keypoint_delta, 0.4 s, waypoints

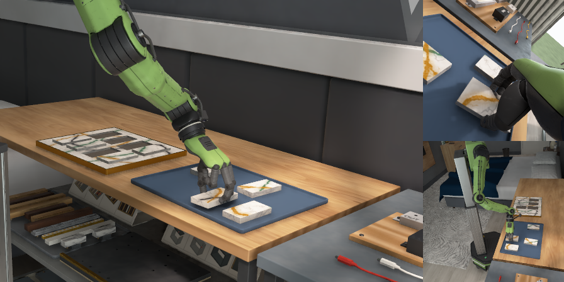R 30 486 1316, 2 100 -1, 75 -2 -67, 49, tips 15 15 124, 23 79 125, 5 79 125, -10 40 61. Base. Camera 518, 1 26 96, 100 -5 0

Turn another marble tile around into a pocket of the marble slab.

R497437503513501462506495505t504544486i499476495m500477493r500500497 B500500500
